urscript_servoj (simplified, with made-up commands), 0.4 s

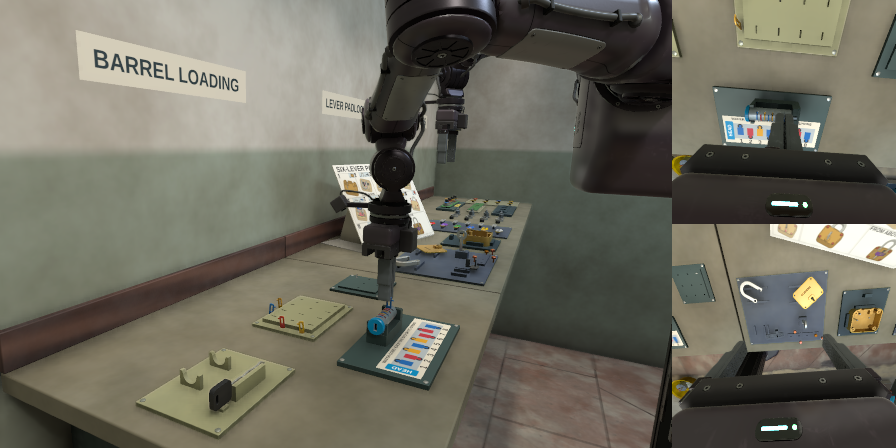R joints -18 132 24 117 -70 34 139, 417 -316 287, 0 0 -100, 0 -100 0, 110. L joints 95 49 -112 116 -72 -5 155, 401 193 77, 0 0 -100, -2 -100 0, 1. Torso joints 787. Base. Camera 185 856 325, 42 -89 -19, -90 -43 3
right: servoj([-0.3158, 2.2953, 0.4257, 2.0450, -1.2248, 0.6004, 2.4269])
right: rq_move(0)
left: servoj([1.6618, 0.8533, -1.9514, 2.0300, -1.2634, -0.0831, 2.7061])
left: rq_move(252)
set_torso([0.787])
set_base([0.000, 0.000, 0.0000])

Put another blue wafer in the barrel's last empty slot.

right: servoj([-0.3176, 2.2960, 0.4258, 2.0438, -1.2241, 0.6004, 2.4268])
left: servoj([1.6606, 0.8501, -1.9510, 2.0226, -1.2621, -0.0820, 2.7023])
left: rq_move(255)
set_base([0.000, 0.000, 0.0001])
